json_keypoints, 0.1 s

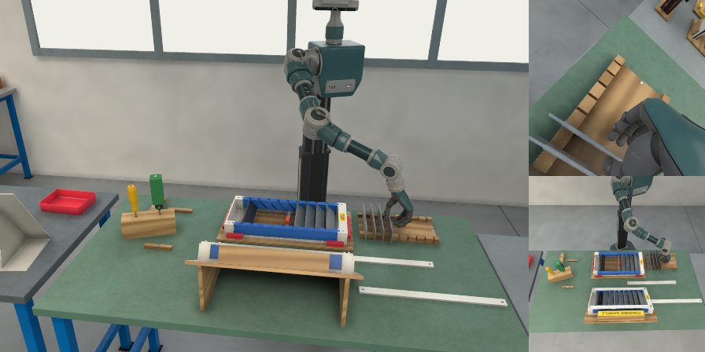R 582 59 44, -13 -32 -94, 35 87 -34, 22, tips 12 22 124, 21 59 126, 4 60 126, -13 68 121, -28 70 109. Base. Camera 1876 -787 926, -87 23 -43, 26 97 0
{"arm": {"points": [597.4, 97.3, 156.8, 574.8, 40.4, 51.4, 589.8, 77.2, 36.8], "thumb": [12.5, 22.4, 124.2], "index": [21.1, 59.3, 125.6], "middle": [4.1, 60.0, 125.5], "ring": [-12.5, 67.7, 121.5], "little": [-27.8, 69.8, 109.1]}, "base": [0.0, 0.0, 0.000]}

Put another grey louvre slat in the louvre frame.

{"arm": {"points": [597.7, 97.2, 157.7, 575.2, 40.3, 52.3, 590.2, 77.1, 37.7], "thumb": [12.2, 21.7, 124.2], "ring": [-12.6, 67.9, 121.5], "little": [-27.7, 69.7, 109.0]}}
